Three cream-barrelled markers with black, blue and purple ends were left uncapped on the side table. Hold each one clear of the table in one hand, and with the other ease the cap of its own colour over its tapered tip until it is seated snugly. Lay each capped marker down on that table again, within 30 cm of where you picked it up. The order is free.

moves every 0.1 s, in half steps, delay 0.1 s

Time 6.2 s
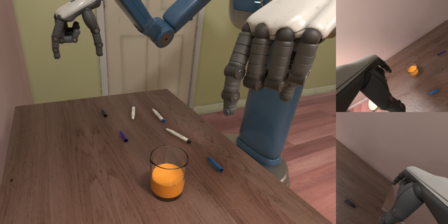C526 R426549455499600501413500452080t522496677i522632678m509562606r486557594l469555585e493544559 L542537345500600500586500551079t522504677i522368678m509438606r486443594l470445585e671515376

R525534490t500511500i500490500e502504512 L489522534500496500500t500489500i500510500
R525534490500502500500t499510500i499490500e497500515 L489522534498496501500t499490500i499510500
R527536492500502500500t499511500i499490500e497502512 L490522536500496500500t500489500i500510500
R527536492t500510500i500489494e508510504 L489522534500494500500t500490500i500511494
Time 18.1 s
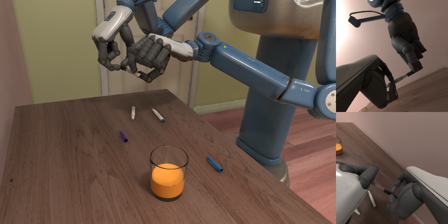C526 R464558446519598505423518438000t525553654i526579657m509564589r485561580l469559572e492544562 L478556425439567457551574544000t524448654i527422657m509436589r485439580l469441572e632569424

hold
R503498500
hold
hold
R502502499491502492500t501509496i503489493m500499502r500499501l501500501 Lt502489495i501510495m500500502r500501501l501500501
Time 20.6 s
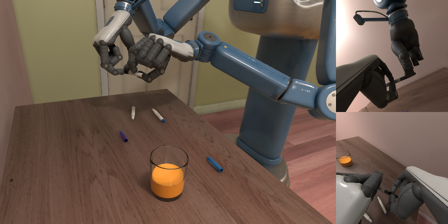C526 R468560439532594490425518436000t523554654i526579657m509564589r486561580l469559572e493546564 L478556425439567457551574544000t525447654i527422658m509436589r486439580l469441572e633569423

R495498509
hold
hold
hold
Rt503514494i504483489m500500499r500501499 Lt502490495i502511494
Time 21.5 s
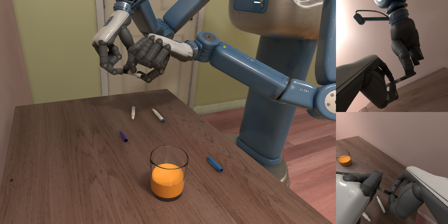C526 R467560440531594490425518436000t524554654i526578657m509564588r486562579l469559572e493546565 L478557426439567457551574544000t525448654i527422658m509436589r486439580l469441572e632569424

Ri502490494 Lt500502500
Rt501505498i502491494 L507494502t500505500i499494499m500501502r500501502l500501502
R504500505t501505499 L517488502502500499500t500508500i499491499m500501508r500500505
R510510515500496503500i502492495 L537484501502502493500t499510501i498489499m500501508r500503508l501502507
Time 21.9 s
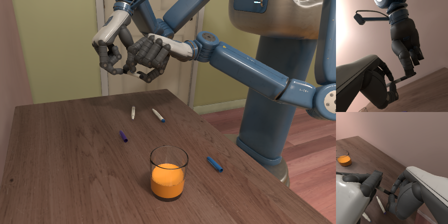C526 R467560440531594490425518436000t525553654i526578657m509564588r486562579l469559572e493546565 L478556426439567457551574544001t525451654i527419658m509437590r486439580l468441573e632569424

R517522530499490508500t500505499 L553484499506504488500m500500509r500501504l501501505
R529542551497484512500 L556496499512506480500m499500508r500504506l502503505
R539560568496480514500t500505498 L550510501516508472500t500500499r500502505l501502504e513476456
R542572574497476515500 L538520503515510467500m500500503l501502504
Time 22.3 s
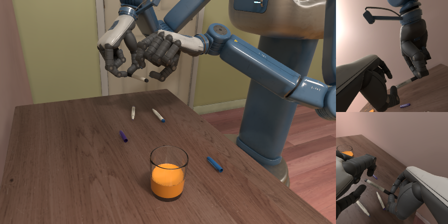C526 R470565446526596492429514431000t525553655i527578657m509564588r486562579l469559572e495549574 L488555426444574462558567546016t524460655i525408657m509438601r486442588l469444579e638567420

R540574573497476515500 L530528502516510466500t500499500m500500502r500500503
R537574565497478512500 L524534501518508468500r500499502l501499502
R535572559498482510500 L520536502518508468500
R526562546498486507500 L515540503517510466500l500499501
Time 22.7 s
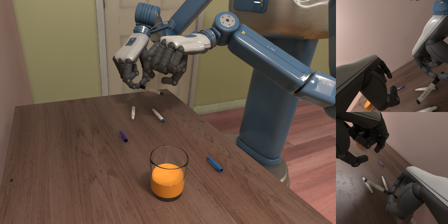C526 R478582462516599493441504419000t525553655i527578657m509564588r486562579l469559572e502555596 L496562427461589476575545548015t524459655i525408657m509438605r486443593l470446583e639562412

R518552532499490506500 L512544503517510466500
R511540520500494503500 L510546502516510469500e471484477
R507532512 L510548502517510471500
R505520506500498500500 L507544502514508473500
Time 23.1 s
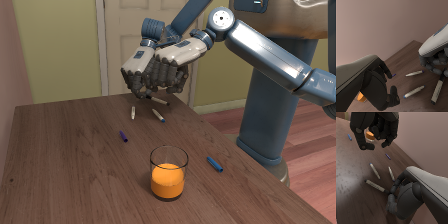C526 R482594469512599493448500415000t525553655i527578657m509564588r486562579l469559572e507557607 L500573428483598490587520546015t524459655i525408657m509438605r486443594l470445584e634559407

R503510503t500504499i501494497 L505538503511506478500
Rt500501500i500498499 L503524503507504487500
R501496502t500499500i500501500 L501514502505502493500
R501494502 L501506502
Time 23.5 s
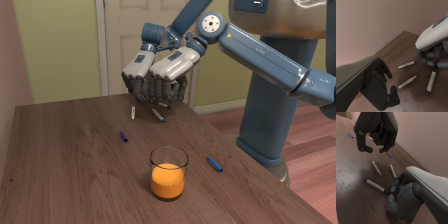C526 R483597470512599494449500414000t525552655i527578657m509564588r486562579l469559572e508558608 L501582429499600499591501542015t524459655i525408657m509438605r486443594l470445584e630558406

R500494500t500499500i500501500
R500494500t500499500i500501500
Rt500497500i500503500
R501496502t500493500i499508500m500499505r500498503l501498503
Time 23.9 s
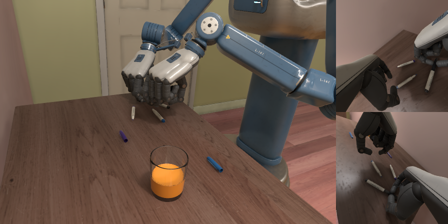C526 R483597470512599494449500414000t525551655i526580657m509564588r486562579l469559572e507558608 L502583429500600500591500542015t524459655i525408657m509438605r486443594l470445584e630558406

Rt500491500i499510499m500498510r500498504l500499505
Rt499492500i498509499m500498512r500497509l501497505
Rt500496500m499500509r500499506l501498506
Rm499500506r500500505l500500504
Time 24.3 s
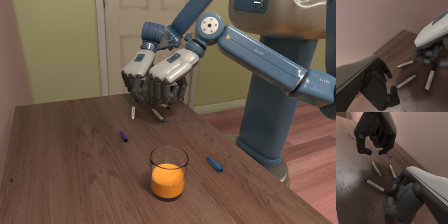C526 R483596470512599494449500414013t524542655i525590656m509562598r486559585l469557577e507557608 L501583429500600500591500542015t524459655i525408657m509438605r486443594l470445584e630558406

Rr500500503l500501504
R501496502m500500503r500500503l501500502 L499504506
R501490502r500500503l501500502 L494514515500498500500
R501478502r500499502l501500502 L489530524
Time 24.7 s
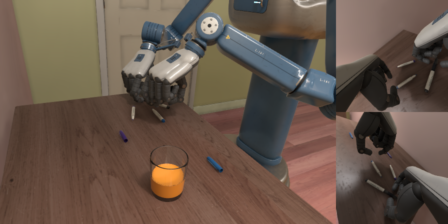C526 R483596470512599494449501414015t525541655i524593656m509561604r486558591l469556582e507557608 L501583429500600500591500542015t524459655i525408657m509438605r486443594l470445584e630558406

R501460502r500499502l500499502 L487544528
R501440502 L488546527498498501500t500497500i500504500
R502420499l501499501e467478485 L493538516498498501500t500495500i500505500
R502418499l501500500 L496526508i500506500
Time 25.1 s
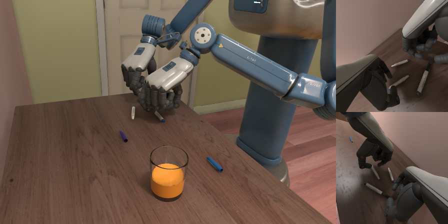C526 R482588470511599493448500414015t525541655i524593656m509561605r486558593l469555584e505556607 L498592435500600500590500544014t524459655i525408657m509438605r486443594l470445584e628562411

R501436502 L500514503t500497500i501506500
R503462500 L503506500t500498500i501506500
R503482500500500500500 Lt500498500i501506500
Lt500497500i500506500
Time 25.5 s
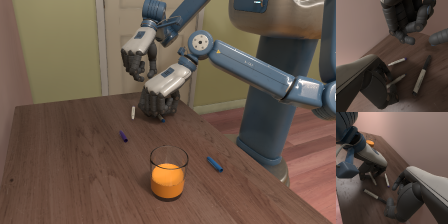C526 R483575470511599493448500414015t525541655i524593656m509561605r486558593l470555585e500552605 L498596436500600500590500544006t524454655i526415657m509438605r486443594l470445584e629563413

L501498502t500496499i500506499
Lt500496499i501506499
Lt500496500i501506499
L501500502t500496501
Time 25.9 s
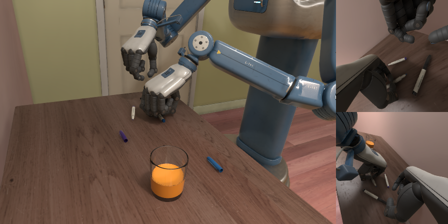C526 R483574470511599493448500414015t525541655i524593656m509561605r486558593l470555585e500552605 L498597436500600500590500544000t524450654i526422657m509438605r486443594l470445584e629563413

L501504502t500499499i500502498
L501508502t501497497i501504497m500500497r500500497l501499498
Lt501495496i501506496m500500495r500500496l501499496
Li501505498r500500496
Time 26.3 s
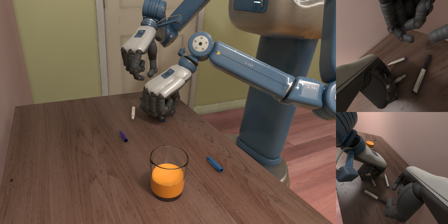C526 R483574470511599493448500414015t525541655i524593656m509561605r486558593l470555585e500552605 L498597436500600500590500544000t524449654i527423656m509438604r486442593l470444584e629563413

Lm500500495r500500496l501499496
L503500500t501495498m500500496r500500496l501499497
Lm500500496r500499496l500499497
Lm500500496r500499496l500499497
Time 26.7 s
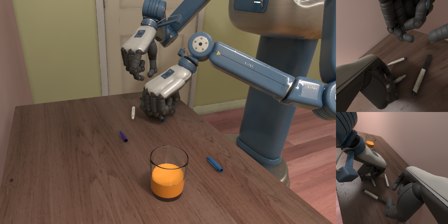C526 R483574470511599493448500414015t525541655i524593656m509561605r486558593l470555585e500552605 L498597436500600500590500544000t524449654i527424656m509438598r486442587l470443578e629563413

R502498499 Lm500500496r500499496l500499497
Lm500500496r500499496l500499497
Lm500499496r499499496l500499497
hold
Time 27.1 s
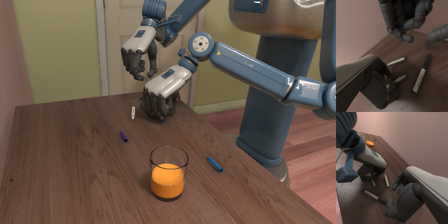C526 R483574469511599493448500414015t525541655i524593656m509561605r486558593l470555585e500552605 L498597436500600500590500544000t525449654i527424656m509438593r486441582l470442575e629563413

Lm500498498r499498498
R501496502
R503482497 L502496499
R508464488500502500500 L503488497
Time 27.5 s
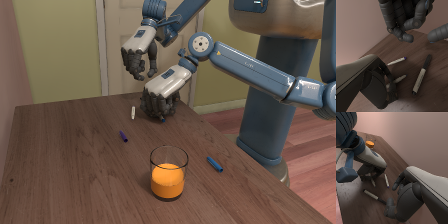C526 R483574469511599493448500414015t525541655i524593656m509561605r486558593l470555585e500552605 L498597436500600500590500544000t525449654i527424656m509436589r485440580l469441572e629563413

R522448464500506500500 L508474491498500504500
R538442439501510502500 L517460479496500508500t501493498i501506498e517486476
R549450420501512502500 L531454459494498512500e541478465
R552466412501514502500 L545450441493498516500
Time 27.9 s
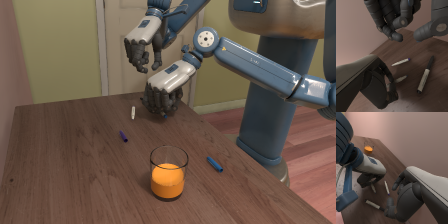C526 R488563460511599492443500418015t525541655i524593656m509561605r486558593l470555585e498552593 L500591432496600498590505544000t525449654i527424657m509436589r485440580l469441572e632561411

R554478408501516502500 L553454429491498520500
R555484409501516502500e515496388 L558460422490498523500
R555490409501514502500e495476401 L560466418489498524500
R554496411498514501500e499476406 L560470418487498526500
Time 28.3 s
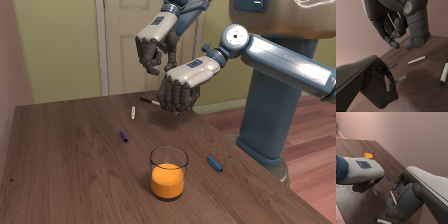C526 R500559439510599492434501425015t525541655i524593656m509561605r486558593l470555585e501553568 L511582415480598491587522544000t525449655i527424658m509436589r485440580l469441572e651554402

R552502412498514501500e523488404 L562474417487498526500
R551506413498516501500e539496405 L562476417487498526500
R550508419498514501500e542494412 L558478422488498523500e600434487
R548514426498512501500e535488423 L555484431489498522500e586440495
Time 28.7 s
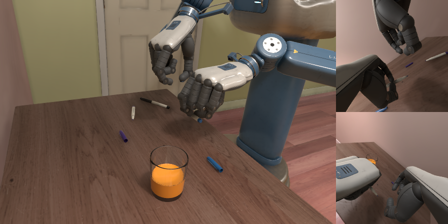C526 R511560420509599492426501433015t525541655i524593656m509561605r486558593l470555585e504550547 L523576397463591482580542542000t525449655i527424658m509436589r485440580l469441572e677540396

R543516429498512501500e510468430 L552484430489496522500e579456516
R542518431498512501500e491450431 L552486430489496522500e576480537
R542522428498514501500e486440429 L552486427488496523500e572500558
R545532422498514501500e493434424 L557488421486496524500
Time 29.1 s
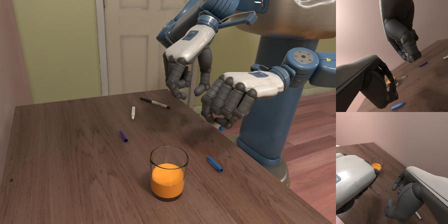C526 R520564403507599492420501440015t525541655i524593656m509561605r486558593l470555585e507543531 L533571381449582475572557540000t525449655i527424658m509436589r485440580l469441572e696529399

R545540422498512501500e499430422 L560488416487496526500
R543552429497512500500e507434425 L563490416487496526500
R536558440497512500500e514440435 L562492417486496524500
R523554461e515460455 L560494418486496524500
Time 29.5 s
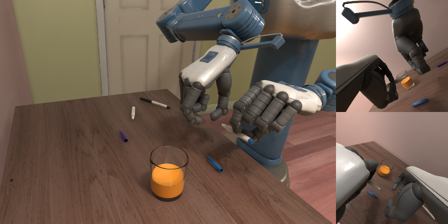C526 R530575386505599491414500449015t525541655i524593656m509561605r486558593l470555585e507528514 L545568362435569467559573534000t525449655i527424658m509436589r485440580l469441572e709536418

R512546480499504498500e517488476 L555494422487494526500
R505534493 L545496441491494520500
R501520502 L531498459494496515500
R501508502 L517496476
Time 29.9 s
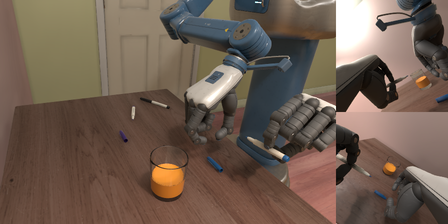C526 R532584381506599491413501451015t525541655i524593656m509561605r486558593l470555585e511524507 L555566347426555461547583529000t525449655i527424658m509436589r485440580l469441572e704553442

hold
L503498500
hold
hold
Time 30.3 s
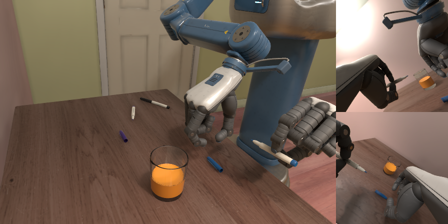C526 R532585381506599491413500451015t525541655i524593656m509561605r486558593l470555585e511525508 L556566345425553460545585529000t525449655i527424658m509436589r485440580l469441572e701556446

hold
hold
R499496506 L498498504
hold
L500496503
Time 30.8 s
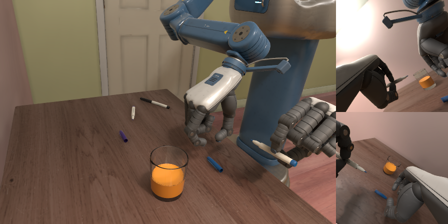C526 R532585382506599491413500451015t525541655i524593656m509561605r486558593l470555585e511525508 L556566345425553460545585529000t525449655i527424658m509436589r485440580l469441572e701556446

R500498503
hold
R502502499
R508512491
R512526483
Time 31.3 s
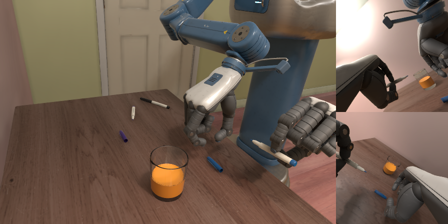C526 R532585381506599491413500451015t525541655i524593656m509561605r486558593l470555585e511525508 L556566345425553460545585529000t525449655i527424658m509436589r485440580l469441572e701556446

R515538480498502501500
R512542483
R510536490
R505526496t499503499i500497500e517502492
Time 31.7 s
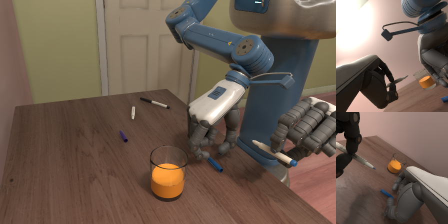C526 R535593377506599491412501452015t525541655i524593656m509561605r486558593l470555585e518527505 L556566345425553460545585529000t525449655i527424658m509436589r485440580l469441572e701556446

R501514502t500505499i501495500
R500504503
Rt500503500i500495500
R501498502i500495500
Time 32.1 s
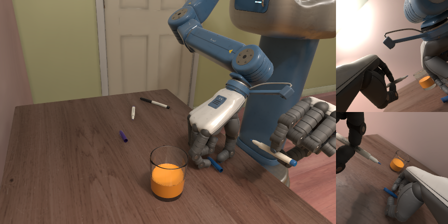C526 R535598376505599490412500452009t525545654i525589656m509561605r486558593l470555585e519528504 L556566345425553460545585529000t525449655i527424658m509436589r485440580l469441572e701556446

Rt500502500i500495500
Rt500502500i501495500
Rt500503500i501495500
Rt500504500i501495500
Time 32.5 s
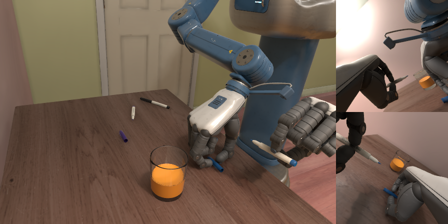C526 R535598376505599490412500452004t525547654i525584656m509561605r486558593l470555585e519528504 L556566345425553460545585529000t525449655i527424658m509436589r485440580l469441572e701556446

Rt500504500i500495500
Rt500504500i500495500
Rt500500499i500499499
Rt500502498i500497498m500500497r500500498l500500498
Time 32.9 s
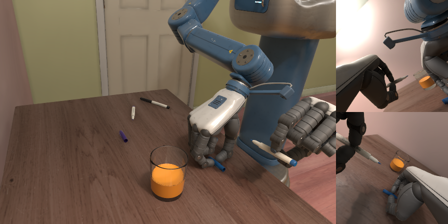C526 R535598376505599490412500452000t524551655i526579657m509561605r486558593l470555585e519528504 L556566345425553460545585529000t525449655i527424658m509436589r485440580l469441572e701556446

R500496503m500500495r500500496l501500496 L497498505498502501500
R500488503t501504499i501496499r500500496 L488500510497502505500
R499478506m500500495r500500496l501501496 L475502517496504508500
R498462510498502501500i501496498m500500496r500500496l500501497 L461504528493508511500
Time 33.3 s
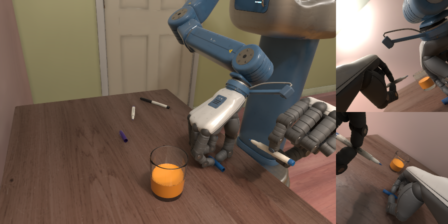C526 R535597376505599490412500452000t524551654i526578656m509562601r486557590l470556581e519527504 L555566346424551460543586528000t525449655i527424658m509436589r485440580l469441572e699558448

R491446518498502504500t500505499i500495498m500500496r500501496l500501497 L454506535491510515500
R481432531496502508500i501494497m500500496r500501496l500501497e462484513 L450508537493510516500
R471426544494502512500t500505498m500500496r500501496l500501497e449482523 L452506539493510513500
R464426554493504516500t500505498i501493496m500500496r499501496l500501497e447484533 L456504541493510511500
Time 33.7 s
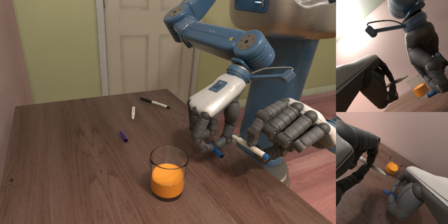C526 R533586380502599488412496453000t525552654i526578657m509562596r486558585l470557577e513526507 L545568352417541463536591520000t525449655i527424658m509436589r485440580l469441572e685568456

R466434553493504516500m500501496r499501497l500501497e455486531 L466502538495506509500
R473448537493504516500e469486519 L477500529498504507500
R485468520494504512500m500502498r500502498l500501498e487488503 L488500520
R497486503 L495498509
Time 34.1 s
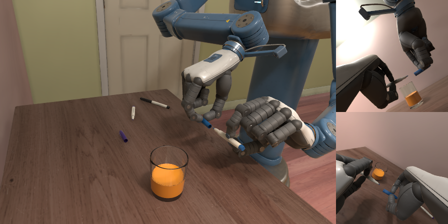C526 R525572389489598481412482456000t525552654i526578657m509563590r486559581l469558573e502523514 L536568360413534465531594515000t525449655i527424658m509436589r485440580l469441572e675573463

R502494496 L499498506
hold
hold
hold
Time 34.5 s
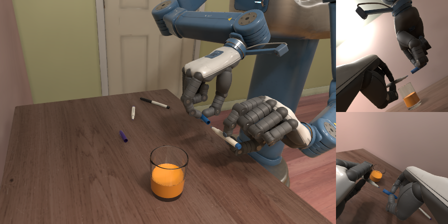C526 R525571389487597480412480458000t525552654i526578657m509564589r486560580l469559572e502522513 L536568361412534466531594515000t525449655i527424658m509436589r485440580l469441572e675573463

R500502497494498499500
R501506492489498496500 L501498502
R501508489487498493500
R501504489487496493500
